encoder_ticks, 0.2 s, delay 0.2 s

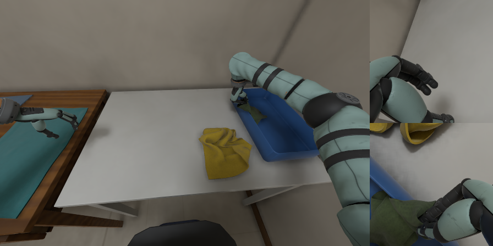R joints 88 52 -67 64 112 -120 -21, 624 -349 116, 4 -83 -56, 3 56 -82, 0, tips 12 32 105, 17 41 105, 2 38 105. L joints 28 95 -11 106 134 -70 -12, 475 362 154, -1 -1 -100, -64 77 0, 41, tips 13 -12 105, 18 -66 106, 3 -66 105. Torso joints 180. Base. Head -6 37. Camera 188 -7 494, 65 -8 -76, -10 -100 2
3054,2642,1287,2773,3319,679,1813,0,12,32,105,17,41,105,2,38,105,2371,3126,1921,3259,3571,1247,1915,41,13,-12,105,18,-66,106,3,-66,105,180,0,0,2048,1984,2472

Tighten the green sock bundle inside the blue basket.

2976,2763,1421,2838,3336,825,1646,0,15,54,95,16,27,98,4,32,102,2372,3125,1920,3258,3570,1246,1915,41,13,-12,104,18,-66,106,4,-66,105,180,0,0,2048,1984,2471
